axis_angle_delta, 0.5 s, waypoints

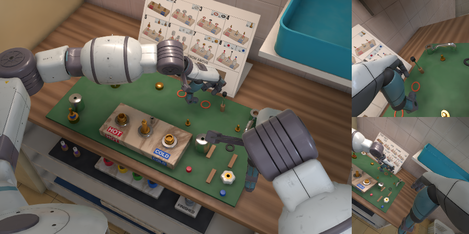R 627 -79 364, 0 0 -100, 90 44 0, 119, tips 21 -14 152, 30 130 154, 6 130 155. L 841 295 46, 0 -1 -100, -97 23 0, 32, tips 24 -22 137, 24 -94 139, 9 -54 93. Base. Camera 236 -276 1043, 38 46 -80, 76 -65 -1

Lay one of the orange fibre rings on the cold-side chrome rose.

right position: 0.0 0.0 0.0
left position: 0.2 -0.4 -3.7; rotation: 0.20 -0.98 -0.02 0.5; gripper: 2.4; thumb: 0.0 -0.7 -0.4; index: 0.1 0.6 -0.4; middle: 0.0 0.0 0.0
base: 0.0 0.0 0.0
